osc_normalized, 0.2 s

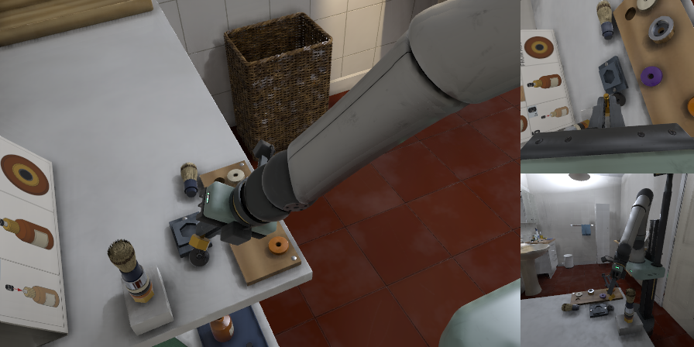R 401 462 80, 45 49 -75, -21 -76 -62, 7. Camera -20 505 636, 65 -22 -73, -39 -92 -6

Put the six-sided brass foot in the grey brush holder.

[0.067, 0.028, 0.000, -0.192, -0.305, 0.222, 1.00]
